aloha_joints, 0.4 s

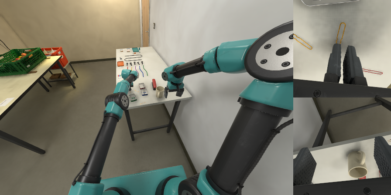R joints -9 19 116 -25 52 26, 527 -270 216, 0 0 -100, 0 100 0, 94. L joints -15 82 26 -21 74 18, 864 52 30, 8 -1 -100, 4 100 0, 8. Camera 51 -12 685, 71 -10 -70, -15 -99 0
[-0.265, 1.432, 0.452, -0.366, 1.293, 0.320, 0.09, -0.160, 0.324, 2.019, -0.444, 0.907, 0.456, 1.00]

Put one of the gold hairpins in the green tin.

[-0.287, 1.284, 0.725, -0.348, 1.258, 0.378, 0.47, -0.160, 0.324, 2.019, -0.444, 0.907, 0.456, 1.00]
